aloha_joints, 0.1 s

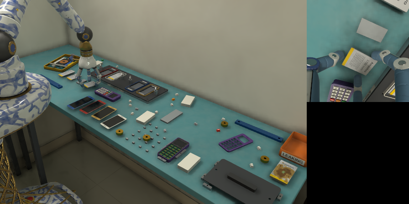R joints -33 50 -31 112 48 32 -22, 482 59 824, 0 0 -100, 99 -16 0, 61, tips 0 -39 147, 33 19 147, -33 19 147. Torso joints 581. Base. Camera -365 -1036 1516, 67 53 -51, 63 -77 2
[-0.575, 0.866, -0.541, 1.949, 0.830, 0.562, -0.377, 0.43, 0.000, -0.039, 0.147, 0.033, 0.019, 0.147, -0.033, 0.019, 0.147, 0.581, 0.000, 0.000, 0.000]

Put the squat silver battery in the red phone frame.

[-0.567, 0.878, -0.530, 1.945, 0.838, 0.552, -0.383, 0.43, 0.000, -0.039, 0.147, 0.033, 0.019, 0.147, -0.033, 0.019, 0.147, 0.581, 0.000, 0.000, 0.000]
